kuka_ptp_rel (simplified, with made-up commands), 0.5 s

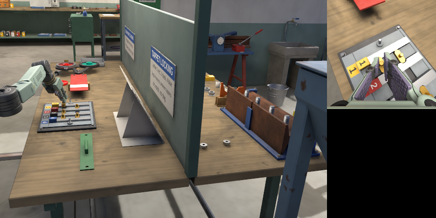R joints 36 94 -81 116 -98 64 22, 710 281 82, 32 49 -81, 86 -50 4, 11. Torso joints 607. Base. Camera 827 -1459 675, 23 90 -36, 97 -24 3

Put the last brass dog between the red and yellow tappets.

PTP_REL {A1 -0.14, A2 -0.37, A3 -0.87, A4 0.22, A5 -1.07, A6 -0.43, A7 0.00}
GRIP(0.0)
